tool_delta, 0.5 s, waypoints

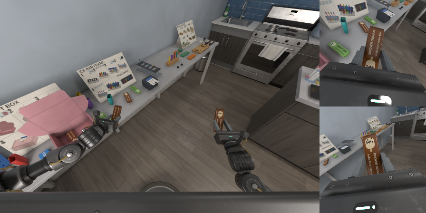R 333 539 331, 0 15 99, 100 1 0, 46. L -276 576 393, 15 50 86, 98 2 -18, 45. Base. Head 0 50. Camera 1619, 0 77 64, 100 0 0

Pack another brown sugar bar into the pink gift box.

R501499500500500500494 L499499500501500500495 B555508678 E499500
